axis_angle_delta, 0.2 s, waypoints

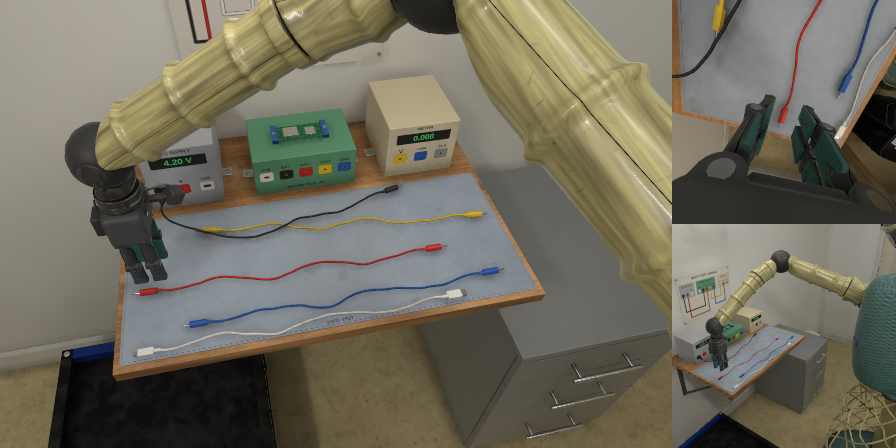R 861 -85 79, -1 0 -100, -83 56 1, 34. Camera 289 66 755, 46 -48 -75, -71 -70 1

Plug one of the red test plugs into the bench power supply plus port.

position: -0.2 0.0 -1.5; rotation: 0.67 -0.74 -0.08 0.4
